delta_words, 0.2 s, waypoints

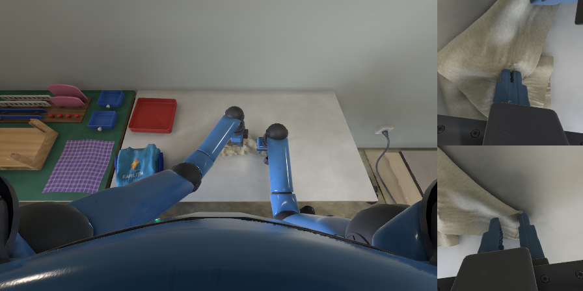R 218 790 391, 1 99 17, 100 0 -3, 24. L 109 795 431, 20 98 -4, -22 0 -98, 2. Base. Camera 813, 0 88 47, 100 0 0

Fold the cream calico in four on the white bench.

R down 11 cw 1 L down 3 tipaway 0 open 1 B500500500
